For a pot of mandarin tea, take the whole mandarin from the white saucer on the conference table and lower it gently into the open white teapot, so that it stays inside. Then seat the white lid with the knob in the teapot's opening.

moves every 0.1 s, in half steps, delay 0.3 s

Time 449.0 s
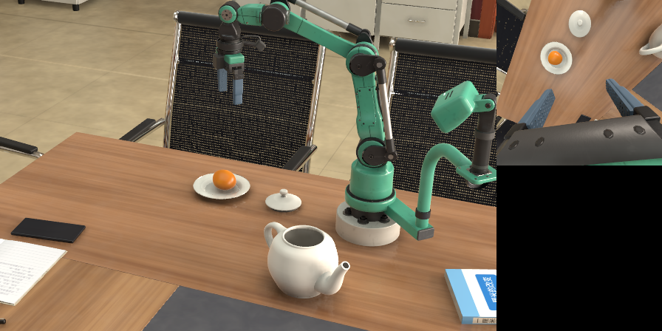C526 R493667676500600500540500408076

hold
R499508504500502500500
R496520512500506497500
R494538523499512494500
R490554532501518491500
R487570542501528488500
R487580547500536483500
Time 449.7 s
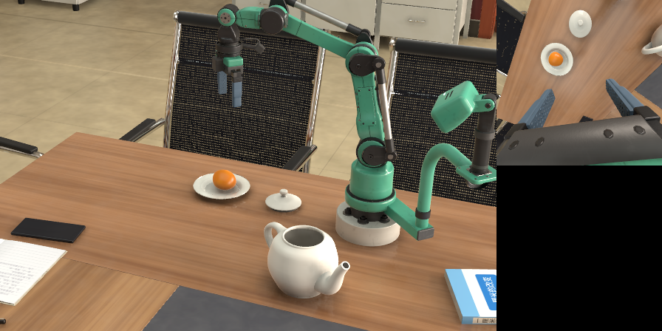C526 R492670677501600500537499407076

R487586550499544480500
R487592550501548478500
R487592547501548478500
R487592547502546480500
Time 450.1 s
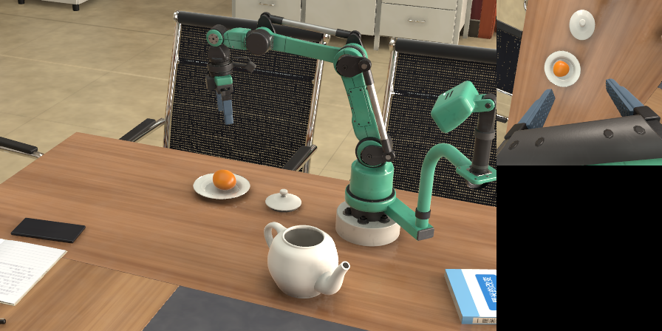C526 R489688687513599498512496401076

R486590544501544481500
R487588540500538483500
R491576530499530487500
R493560520501520491500
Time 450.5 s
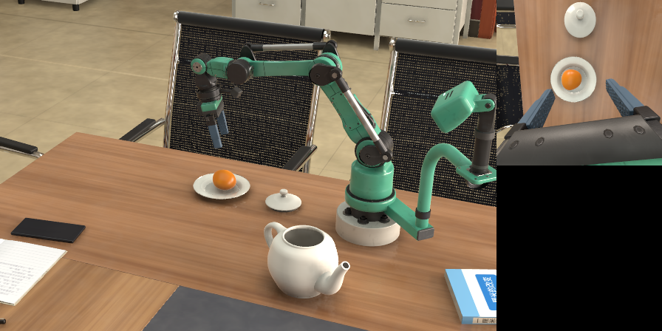C526 R487707697526596492478498403076

R496538509501510496500
R498522503501504498500
R499508502
hold
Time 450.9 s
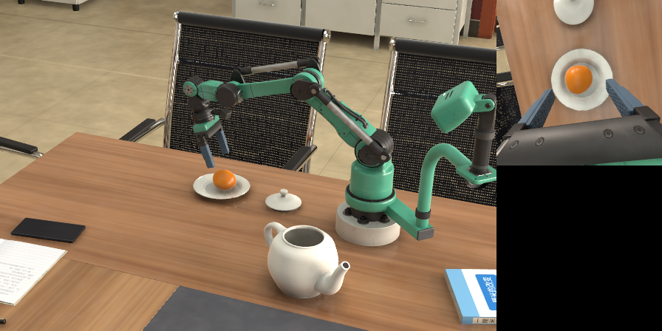C526 R485720702532594487462500407076

R500500500500500500500
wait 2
R506514499500500500497
R510528497
R515542493
R517550493500502500497
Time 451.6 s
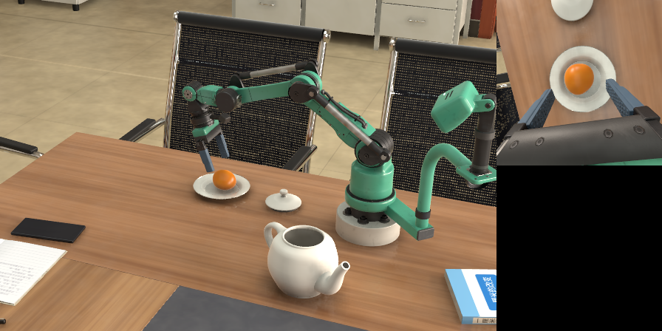C526 R485721702532594487462500408076

R513544495
R511532495
R507516497
hold
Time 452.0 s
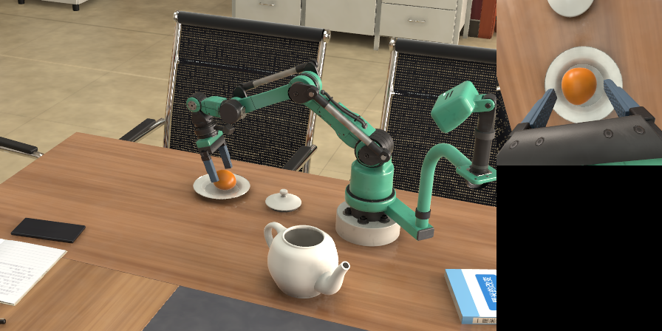C526 R488730701531594487461500408070

hold
R500500500500500500497
hold
hold
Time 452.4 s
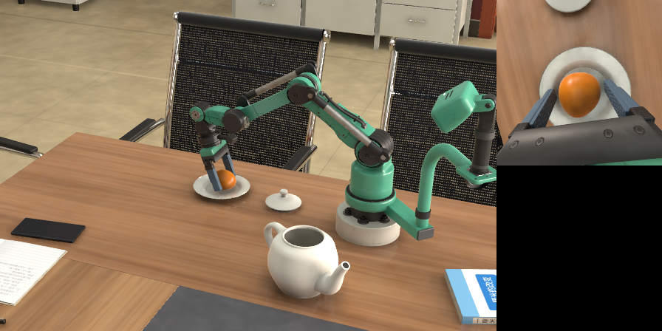C526 R489733700531594487461500408070

R500500500500500500497
hold
R500500500500500500497
hold
R500500500500500500497
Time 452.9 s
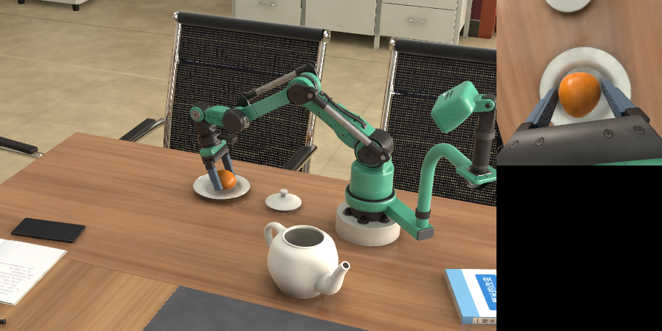C526 R489733700531594487461500408064

hold
R500500500500500500497
hold
hold
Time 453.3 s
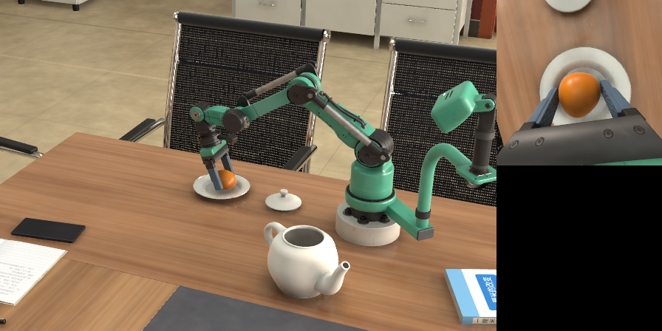C526 R489733700531594487461500408059

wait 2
R496494499502494511500
R491488499503488524500
R488486499503484537500
R486490500505482545500
R481492499507480549500
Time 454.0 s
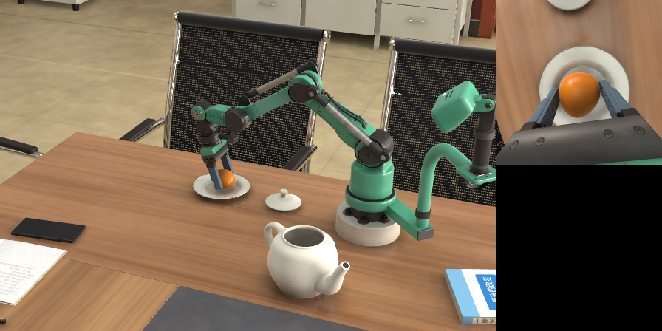C526 R489732700524596489465498406058

R480494498509478550500
R480496498508480547500
R478498497507480549500
R478498497505480548500
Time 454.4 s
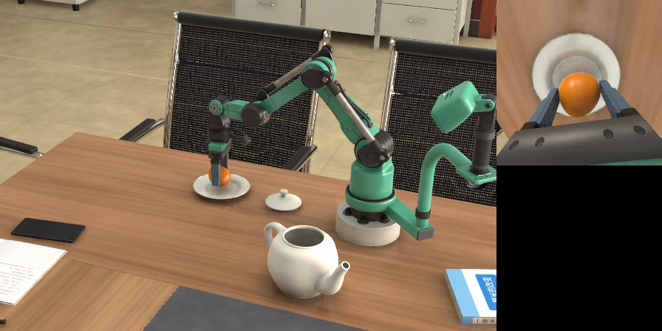C526 R485731700496600494478493403058

R480498498505478548500
R481500496507478549500
R483502496506480546500
R488502496506484541500
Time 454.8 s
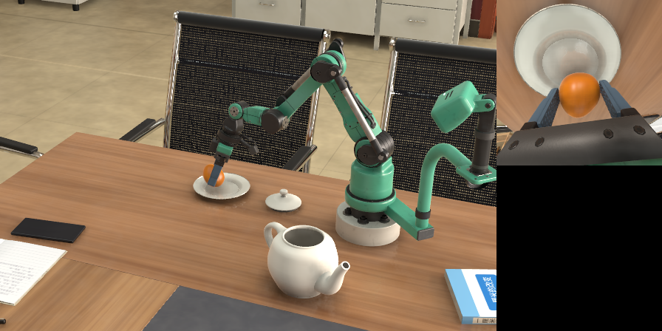C526 R481730699462593496495493400058

R493502500504488532500
R497504500502492518500
R498508499501496506509
hold
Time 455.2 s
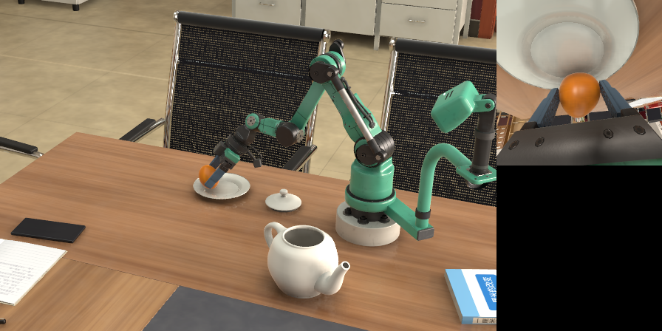C526 R478731699436576493510499400058

hold
hold
hold
hold
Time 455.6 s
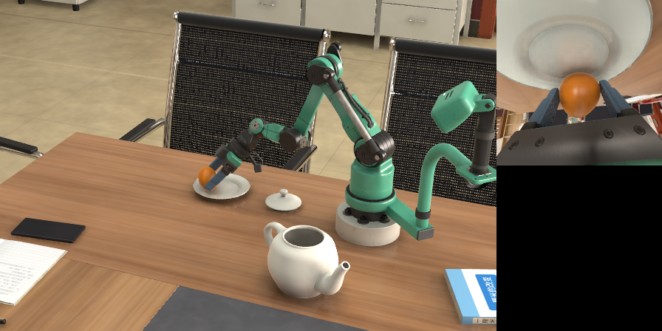C526 R477732698432573492512500401058

R500498500500500497509
R506492502501502488500
R510486503502502477500
R510484503499506463500
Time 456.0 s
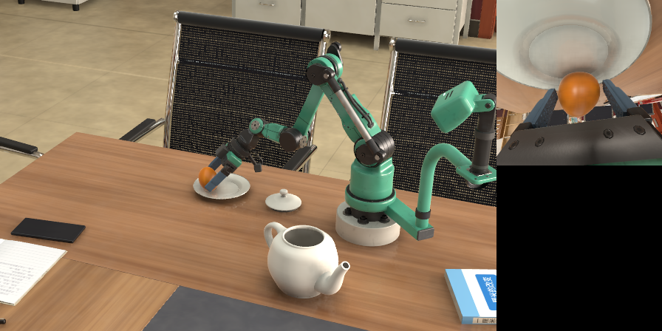C526 R477732698432573492512500401075

R509486501498514454500
R504490501496522450500
R500496500495530452500
R497500500494540457500
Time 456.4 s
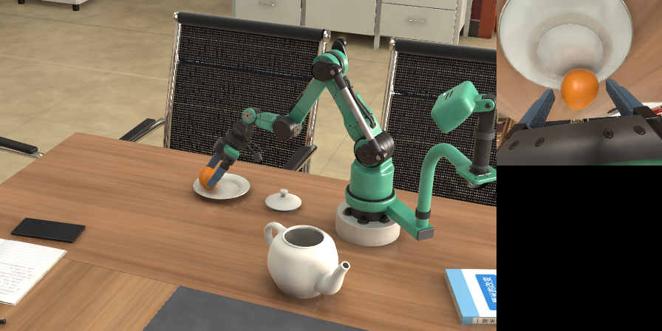C526 R479729699448585493509498400076

R497500500493550461500
R498500499493560465500
R498500499495566469500
R498500499498572474500
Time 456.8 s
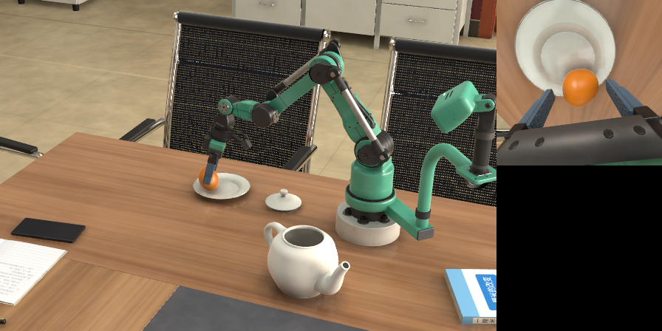C526 R479728699478598498483494402076

R498500499501576481500
R500500500502580487500
R500500500503582490500
R500500500505576493500
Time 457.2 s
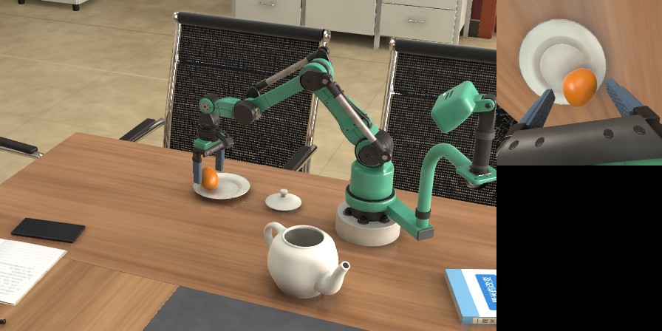C526 R479728699499600501438500422076

R498500499504562498500
R500500500503540500500
R500500500502520501500
hold
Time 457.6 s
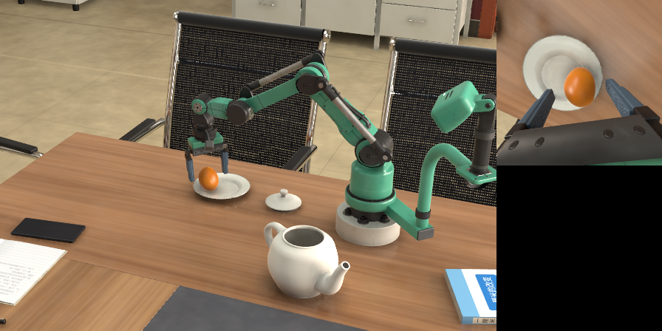C526 R479728699507600501404507471076

R500500500500502500500
hold
hold
R500508503501500496497
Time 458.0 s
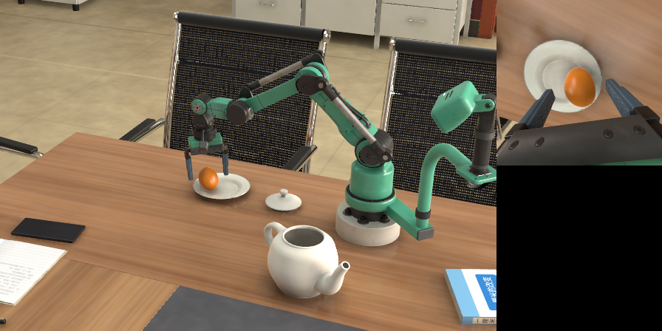C526 R479728699507600501402507481076

R500514503501500491500
R502518504503500490500
R502516504503500490500
R500510503501500491500
R500504500501500496497
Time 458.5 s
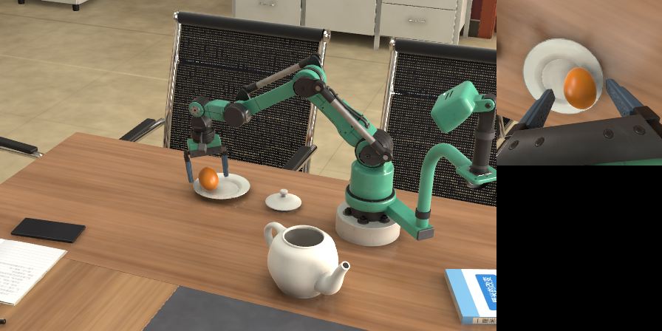C526 R479730699512599502403512481076

R500500500500500500500
R500500500499500502497
hold
R500500500500500500497
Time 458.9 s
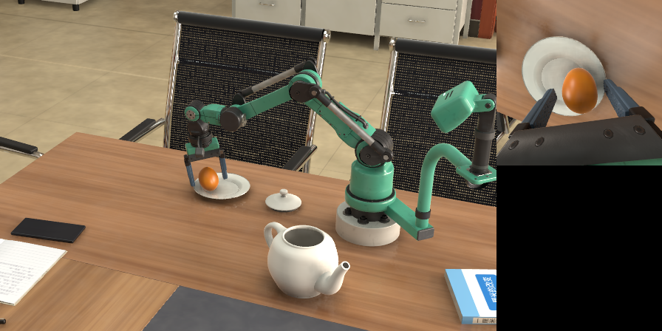C526 R479732700516599503403516481070

hold
R500500500500500500497
hold
R500500500500500500497
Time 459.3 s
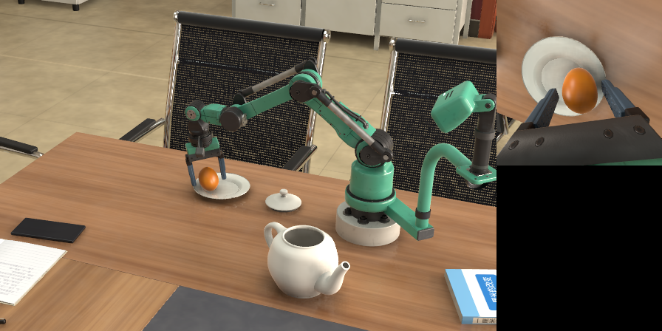C526 R479732700515599503403516481064

hold
R500500500500500500497
hold
R500500500500500500497
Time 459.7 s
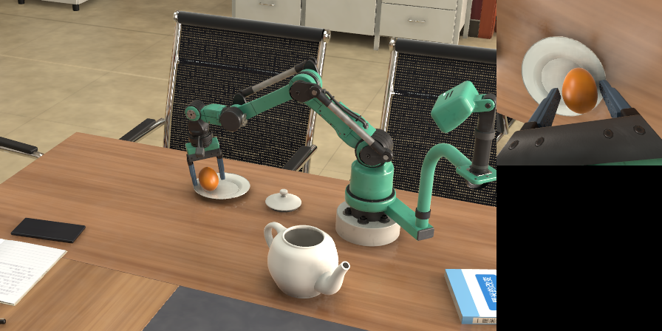C526 R479732700515599503403515481058

hold
R500500500500500500497
hold
R500500500500500500497
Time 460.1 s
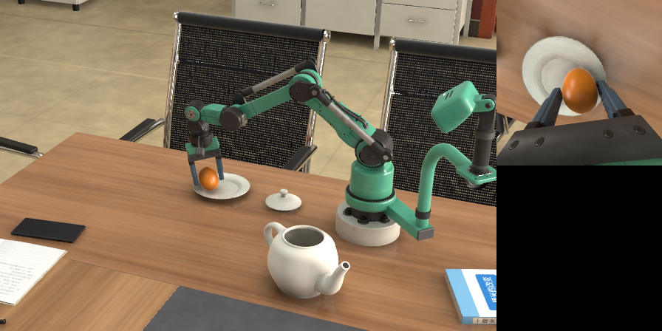C526 R479732700515599503403515481052

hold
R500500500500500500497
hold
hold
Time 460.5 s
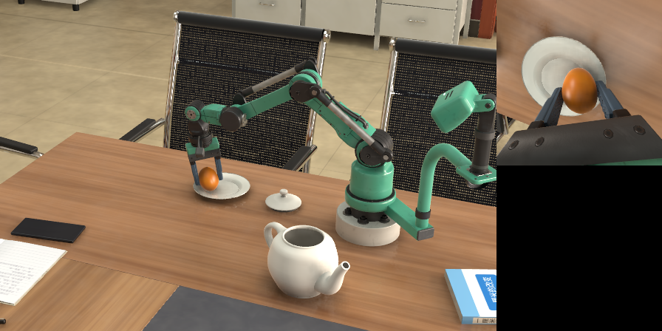C526 R479732700515599503403515481045

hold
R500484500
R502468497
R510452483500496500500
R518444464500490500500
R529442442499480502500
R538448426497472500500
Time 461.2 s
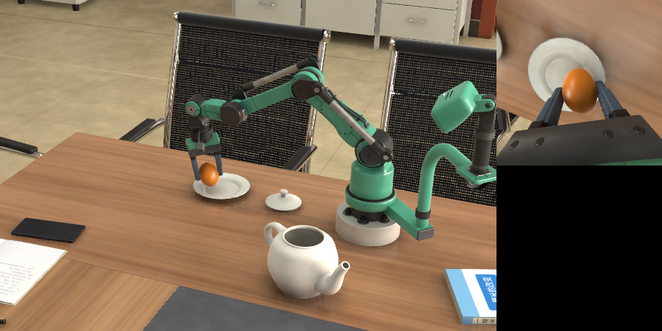C526 R480727699515599503403515481046

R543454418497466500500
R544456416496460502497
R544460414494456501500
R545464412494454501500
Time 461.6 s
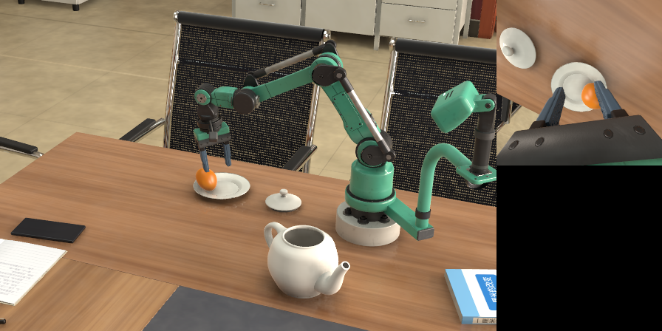C526 R486716686514599504407515465043

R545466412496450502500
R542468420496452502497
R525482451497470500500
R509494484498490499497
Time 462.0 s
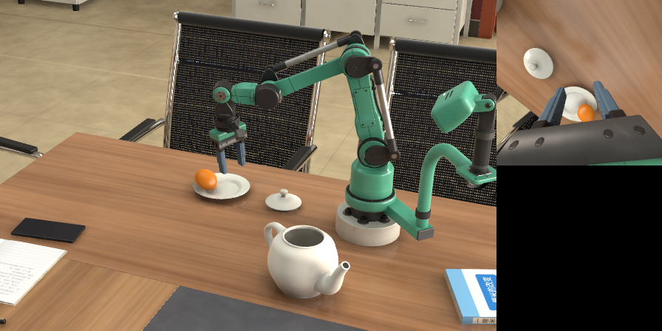C526 R497706665510599506426511433040

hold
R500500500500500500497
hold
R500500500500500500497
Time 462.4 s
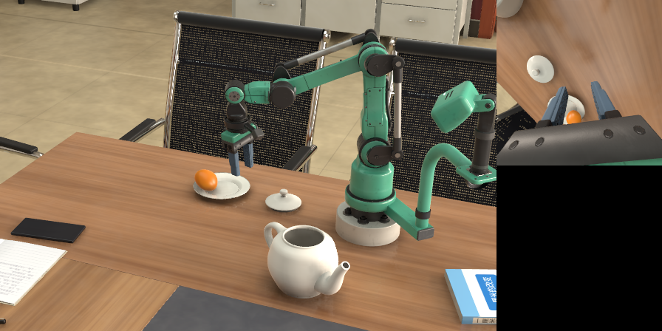C526 R500704659509599506436510424034

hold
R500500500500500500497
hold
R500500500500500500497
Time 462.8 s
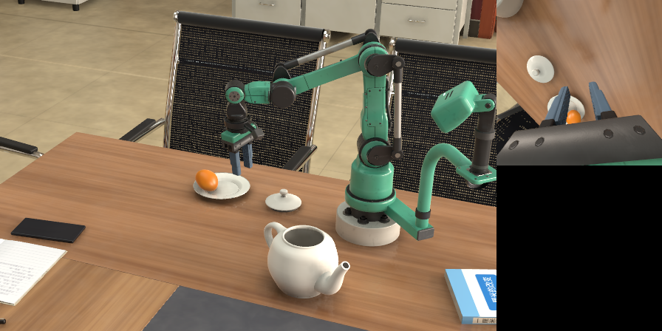C526 R500704659509599506436510424028

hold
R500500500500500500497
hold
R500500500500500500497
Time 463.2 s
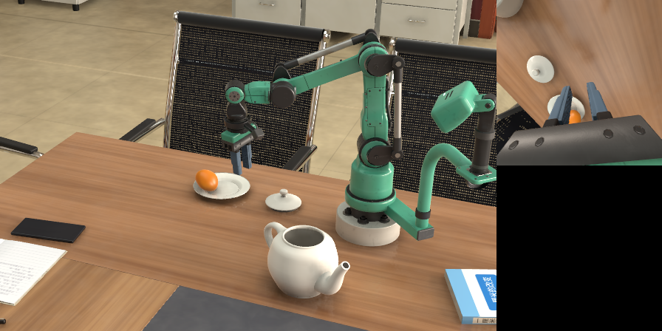C526 R500704659509599506436510424022

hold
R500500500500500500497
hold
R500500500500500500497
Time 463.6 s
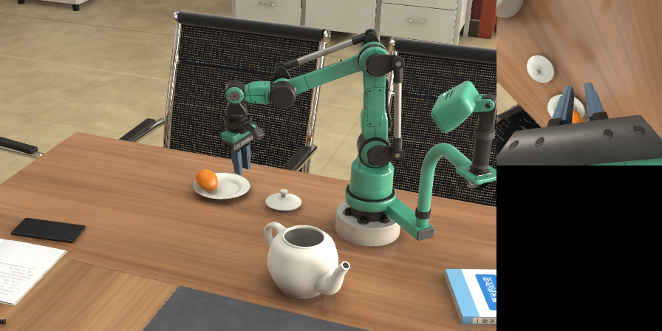C526 R500704659509599506436510424016

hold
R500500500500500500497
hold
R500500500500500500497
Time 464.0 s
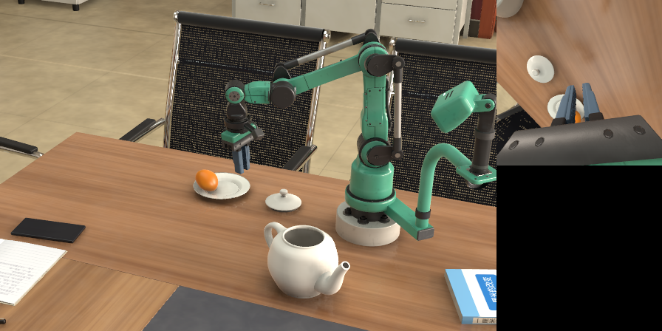C526 R500704659509599506436510424010

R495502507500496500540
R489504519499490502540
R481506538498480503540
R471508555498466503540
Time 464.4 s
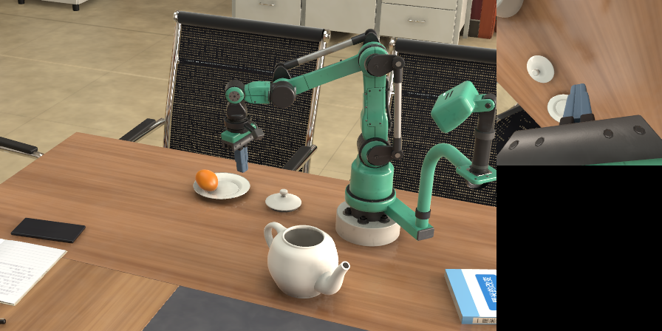C526 R500704660509599506437510423000

R465510566497452505540
R465512566495446507536
R465514563497442508500
R467514560497442508500
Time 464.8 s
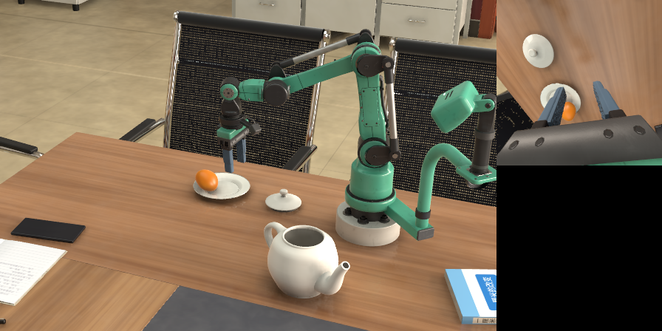C526 R495705668506600506452508413040

R468516559495442507500
R468518559495442507500
R466522562497440508500
R466526562497442508500
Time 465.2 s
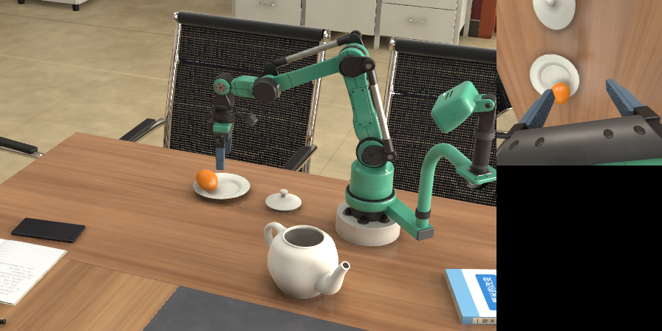C526 R488708681499600503490503401076

R471532555497450505500
R478536541498464503500
R486532527498476503500
R493518510
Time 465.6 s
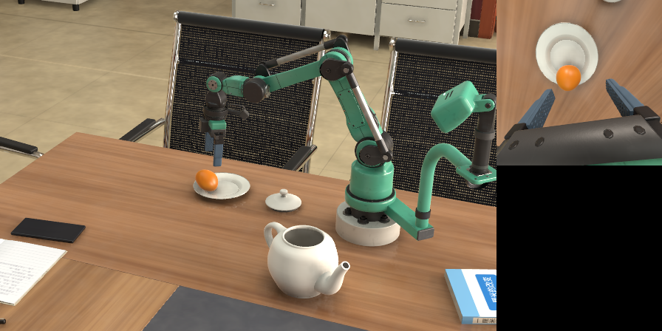C526 R481714696493600498535500406076

R498506503500496500500
R500502500
hold
hold
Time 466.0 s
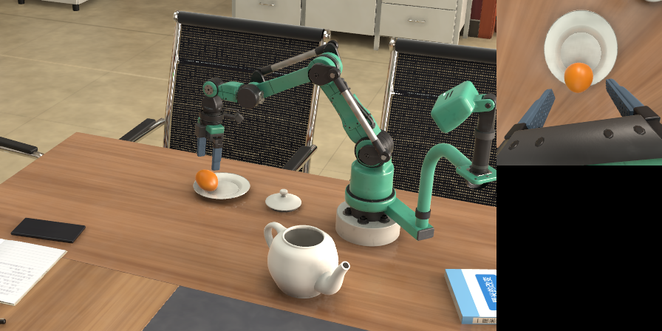C526 R479719699492600496545499411076

hold
R498516499500502500497
R498534499500504500500
R497548498500504500500
R497554498500504500497
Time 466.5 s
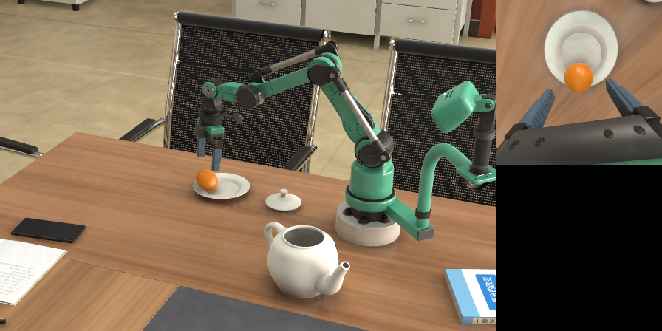C526 R479720699493600496545500411076

R497550498
R498536499500502500500
R498520499
hold
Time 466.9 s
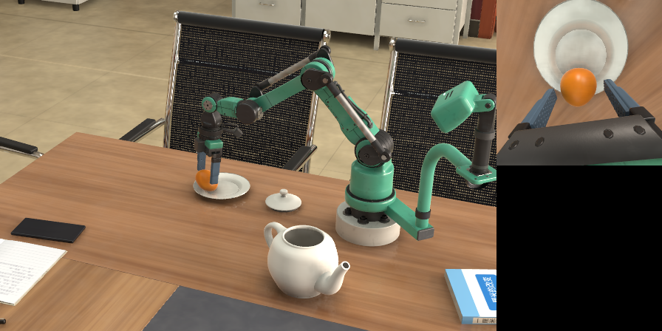C526 R478730698493600496543500410070

hold
R500498500500500500497
hold
R500500500
R500500500500500500497
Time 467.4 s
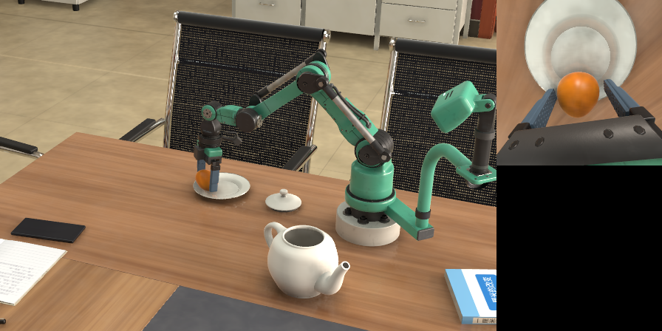C526 R478733698493600496542500409070

hold
R500500500500500500497
hold
R500500500500500500497
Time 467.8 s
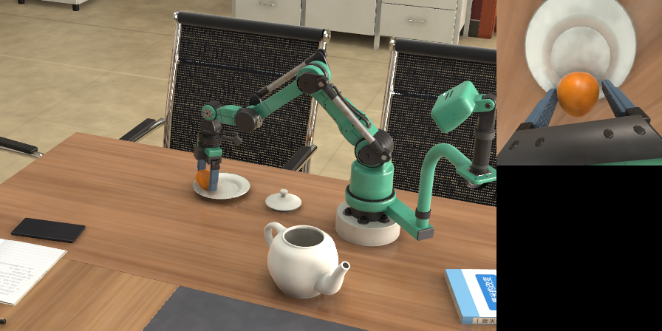C526 R478733698492600496542500409064

hold
R500500500500500500497
hold
hold
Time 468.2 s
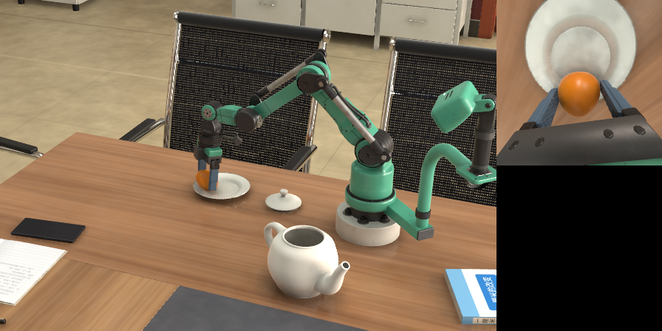C526 R478733698492600496542500409058

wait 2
R498492499495494511497
R501486496487488522500
R503486492480484532500
R503492490475480539500
R504496488473478542500
R505498489474478540500
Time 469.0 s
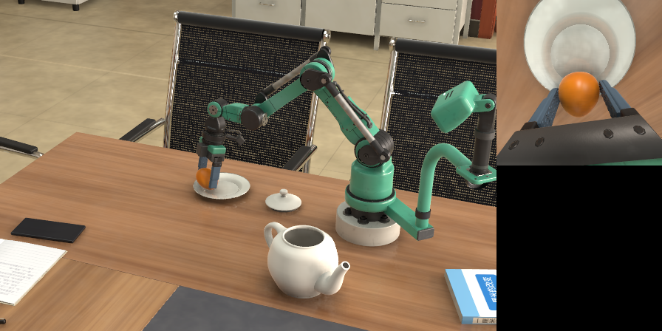C526 R478731698483598489547499412057

R503502492477482535500
R502504494482486529500
R502506497490492515500
R501508498497496505510
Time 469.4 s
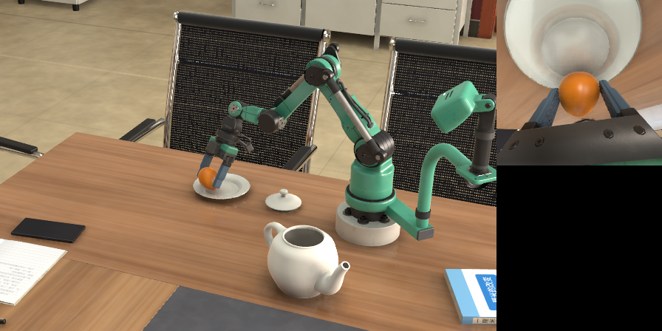C526 R479730695459585468560499420057

R500506500
hold
hold
hold
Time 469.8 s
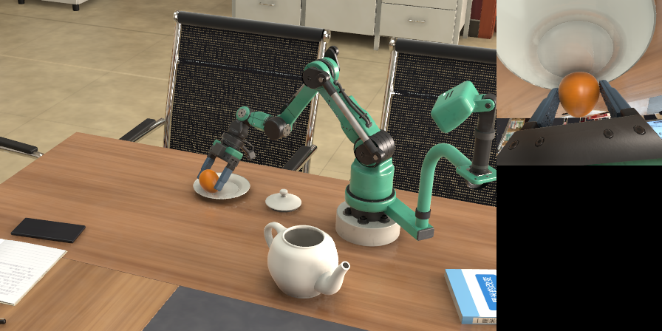C526 R479732695452578460565500424057

hold
R500498500501502498509
R505492503507502490500
R508486506513504478500
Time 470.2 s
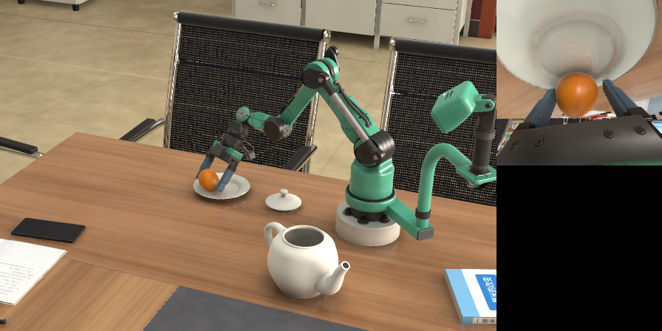C526 R479732695453578460565500424067

R507482507519512467500
R504484505522520459500
R502490501520532455500
R500496500517542456500
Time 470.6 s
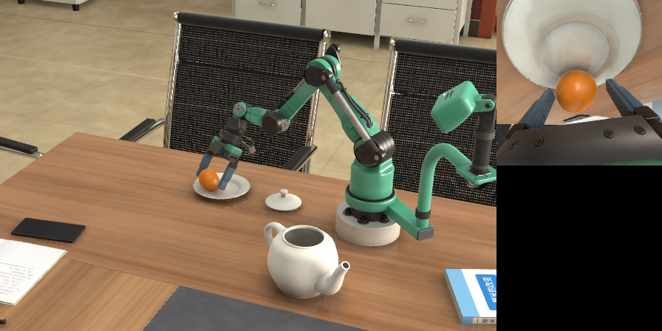C526 R480730696460585466563498422076

R498500499515554462500
R498500499513562468500
R498500499512572472500
R498500499511576478500
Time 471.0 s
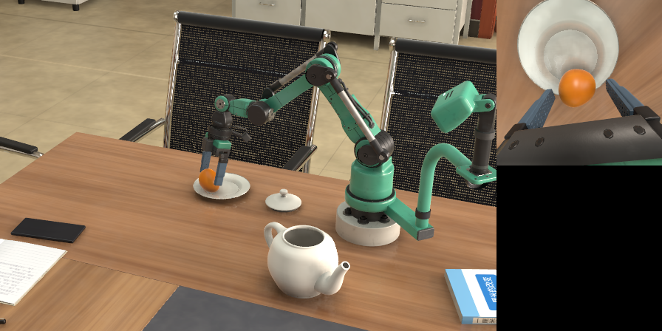C526 R480728696486598488534493406076

R498500499509582484500
R500500500508584489500
R500500500509584491500
R500500500509586494500
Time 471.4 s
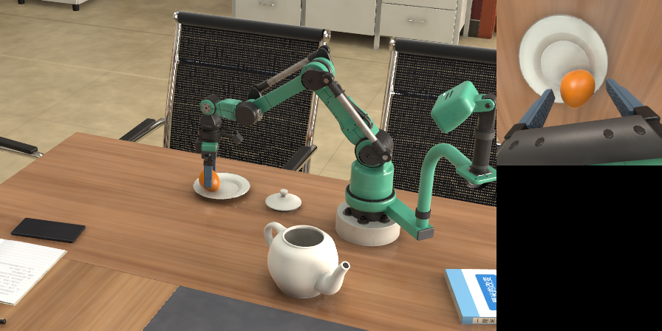C526 R480728696500600499479499402076

R501500498507578497500
R500502500504566501500
R500502500503542502500
R500500500502522501500
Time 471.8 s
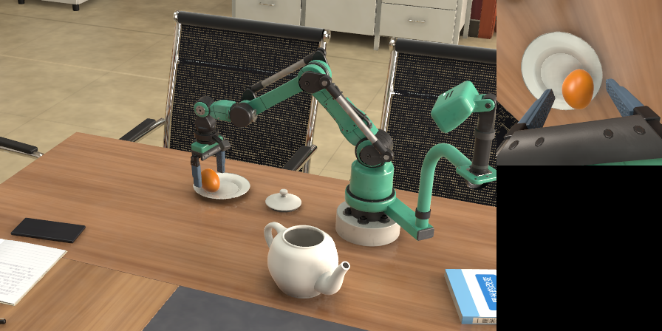C526 R480728696506600503433506426076

hold
hold
hold
R499506502502500497497
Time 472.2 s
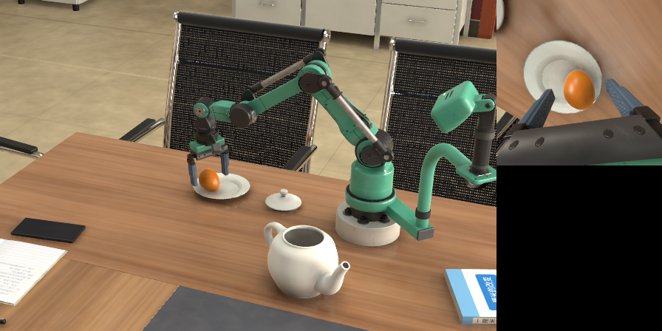C526 R480728696506600504415507447076

R498512506506500492500
R499516509507500490500
R501514508505500489500
R501508506502500494497
R499502502501500498500
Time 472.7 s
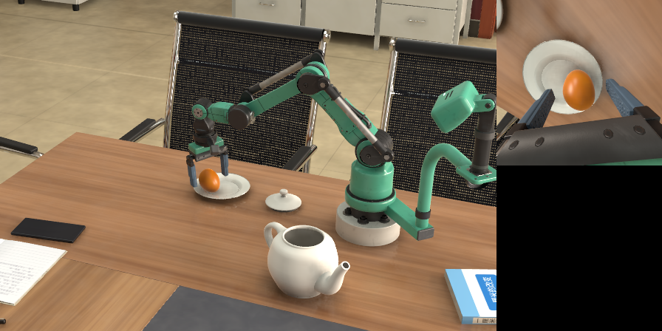C526 R480730697510599506416511447076

R500500500500500500497
hold
R500500500500500500497
hold
